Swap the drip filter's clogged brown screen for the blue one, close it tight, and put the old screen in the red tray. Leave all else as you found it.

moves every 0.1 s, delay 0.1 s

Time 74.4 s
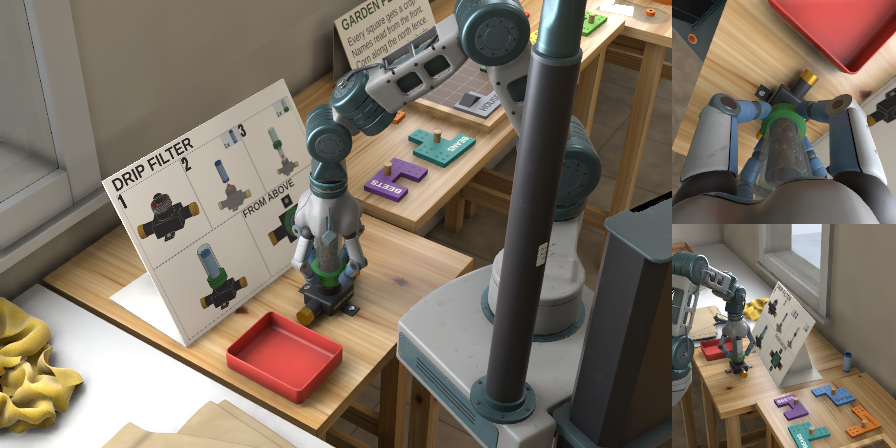C537 R496758563500600500415500552051t500464656i535500657m500535657r465500657e553649566

R501499500500445500500
R501499500500445499500
R501499500500445500500
R501499500500445500500
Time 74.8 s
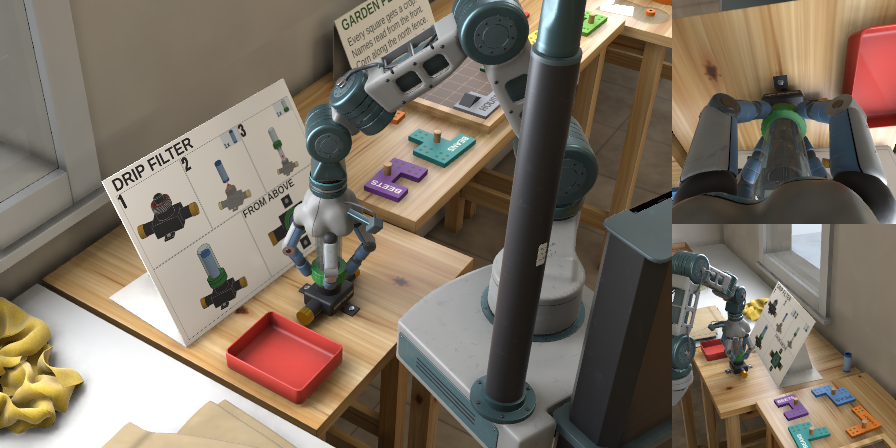C537 R496758562500600500402500482051t500464656i535500657m500535657r465500657e553648566

R501499500501444500500
R501499501501444500500
R501499501500445500500e501501500
R501499501500445499500
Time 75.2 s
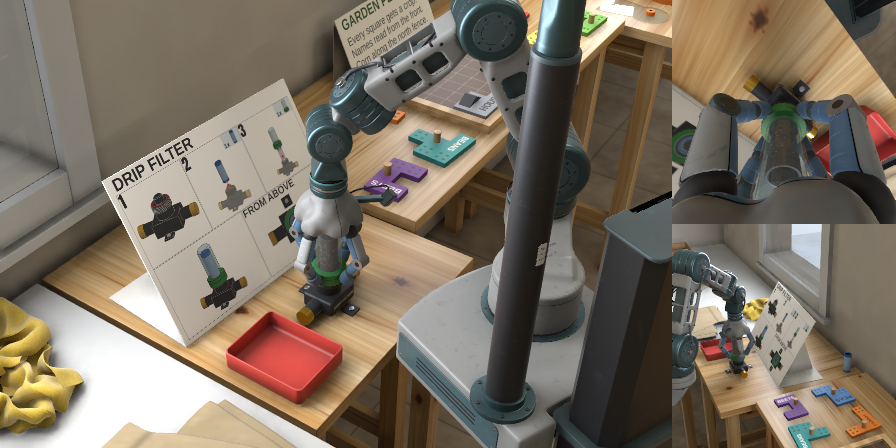C537 R496757562500600500457500410051t500464656i535500657m500535657r465500657e552647566

R501499501501445500500
R500499501501445500500
R500498501500445500500
R500497501500445500500
